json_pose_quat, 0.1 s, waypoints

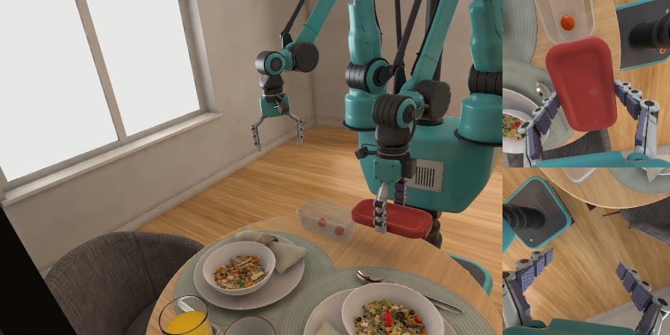R 360 -317 927, 0 0 -100, 70 -71 0, 116. L 451 67 844, 0 0 -100, -100 0 0, 97. Camera 1150 330 1328, -65 -64 -41, -65 75 -14
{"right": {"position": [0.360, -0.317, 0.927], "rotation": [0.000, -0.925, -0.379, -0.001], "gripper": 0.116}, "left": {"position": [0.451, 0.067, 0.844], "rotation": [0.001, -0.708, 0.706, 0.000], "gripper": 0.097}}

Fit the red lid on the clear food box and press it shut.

{"right": {"position": [0.360, -0.318, 0.927]}, "left": {"position": [0.451, -0.004, 0.849], "rotation": [-0.001, -0.707, 0.707, 0.000], "gripper": 0.093}}
